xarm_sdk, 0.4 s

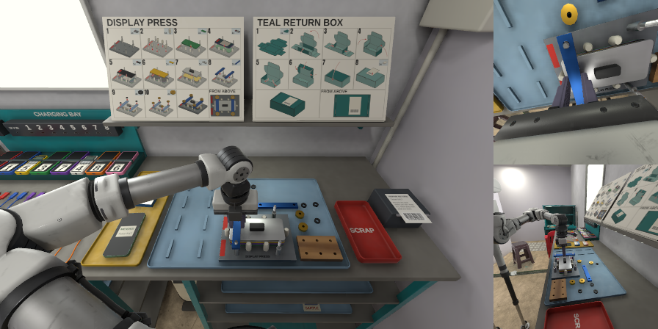R 602 29 76, 5 0 -100, 0 -100 0, 21. Base. Head 0 38. Camera 256 0 562, 79 0 -62, 0 -100 0
arm.set_servo_cartesian([602.1, 28.5, 76.0, -179.9, -2.8, 0.0])
arm.set_gripper_position(164)
base.move(0.0, 0.0, 0.0)
head.move(0.0, 38.1)

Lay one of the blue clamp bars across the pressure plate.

arm.set_servo_cartesian([602.1, 28.6, 66.0, -179.9, -2.8, 0.0])
arm.set_gripper_position(90)
base.move(-0.2, 0.1, 0.0)
